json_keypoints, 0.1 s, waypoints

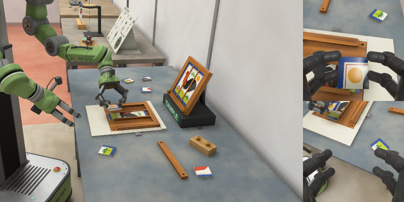R 499 -344 945, 40 58 -71, 82 -57 0, 70, tips 18 -43 146, 18 43 145, -18 43 146, -18 -43 145. L 584 -94 879, 45 -60 -66, -80 -60 0, 37, tips 18 27 131, 18 -26 131, -18 -31 132, -18 31 132. Base. Camera 994 -1252 1510, -19 88 -44, 97 24 7
{"right": {"points": [451.6, -413.9, 1030.4, 462.6, -318.7, 945.4, 536.4, -369.8, 945.1], "thumb": [18.4, -42.8, 145.5], "index": [18.4, 42.9, 145.4], "middle": [-18.4, 42.7, 145.5], "ring": [-18.4, -42.6, 145.5]}, "left": {"points": [529.7, -22.4, 958.4, 561.6, -111.3, 879.1, 607.0, -77.0, 879.3], "thumb": [18.4, 26.8, 130.9], "index": [18.4, -26.1, 130.5], "middle": [-18.4, -31.2, 131.9], "ring": [-18.4, 31.0, 131.9]}, "base": [0.0, 0.0, 0.000]}

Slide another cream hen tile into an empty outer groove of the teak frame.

{"right": {"points": [451.7, -414.1, 1030.3, 462.6, -319.1, 945.1, 536.5, -369.7, 945.2], "thumb": [18.4, -43.4, 145.3], "middle": [-18.4, 42.5, 145.4], "ring": [-18.4, -42.4, 145.4]}, "left": {"points": [523.4, -73.5, 936.4, 554.2, -162.9, 857.2, 599.7, -129.6, 857.4], "thumb": [18.4, 26.7, 130.9], "index": [18.4, -26.0, 130.8], "middle": [-18.4, -5.2, 118.9], "ring": [-18.4, 6.0, 118.9]}, "base": [0.2, -0.1, 0.000]}
